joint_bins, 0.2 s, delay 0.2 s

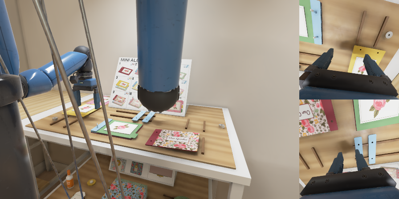R joints -16 7 103 0 -109 17, 456 -106 69, 0 0 -100, 1 100 0, 38. L joints -2 -4 115 0 -111 2, 400 203 69, 0 -1 -100, 1 100 -1, 94. Torso joints 714. Base. Camera -222 -291 316, 92 29 -28, 30 -95 1

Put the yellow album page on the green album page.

128 128 128 128 128 128 103 142 137 118 128 129 114 254 128 128 128 128
